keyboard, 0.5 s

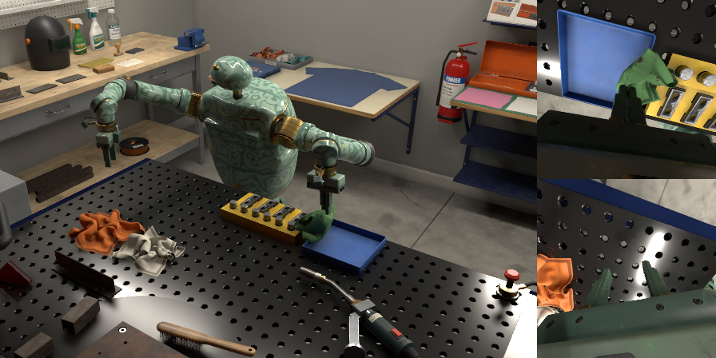R -566 897 1835, 0 100 0, 7 0 100, 50. L 191 902 1507, 6 99 -10, -83 11 55, 3. Base. Camera 1026, 0 47 88, 100 -1 0

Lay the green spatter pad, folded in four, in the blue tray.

L> d23 f23 s16 i3 j3 x3
